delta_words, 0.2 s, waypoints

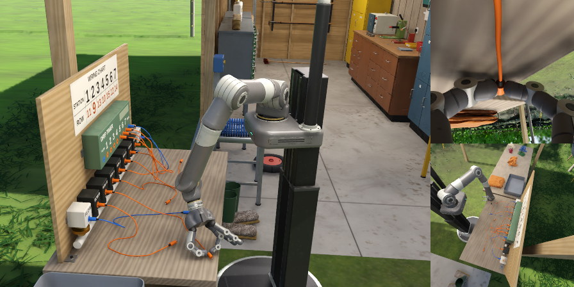R 3 995 1337, 32 81 -50, 91 -10 41, 7, tips 0 -18 158, 30 120 161, 0 12 160, -30 120 162. Base. Camera 1005, 1 38 93, 100 -3 0

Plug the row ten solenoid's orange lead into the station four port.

R left 1 up 22 away 2 tipaway 0 close 7t500504498i500499500m500493497r500500499 B500500500
